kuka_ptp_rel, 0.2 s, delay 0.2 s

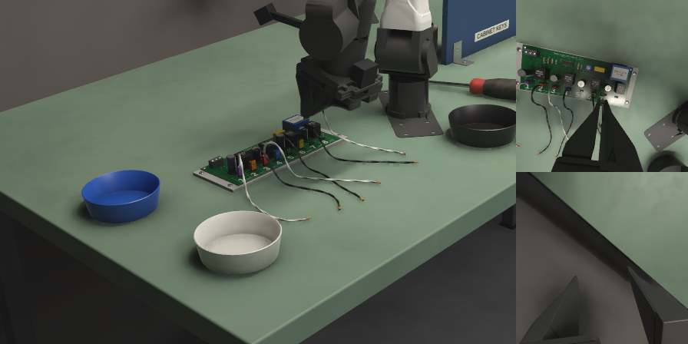R joints 12 4 99 77 91 9, 301 -244 127, 0 -2 -100, -6 100 -2, 75. L joints -60 -8 129 64 76 71, 224 421 65, 16 -20 -97, -75 -66 1, 7. Camera 297 1539 503, 0 -90 -43, -100 3 -7

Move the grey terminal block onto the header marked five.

L: PTP_REL {A1 0.90, A2 2.91, A3 -1.09, A4 -2.31, A5 -0.06, A6 1.00}
L: GRIP(0.0)
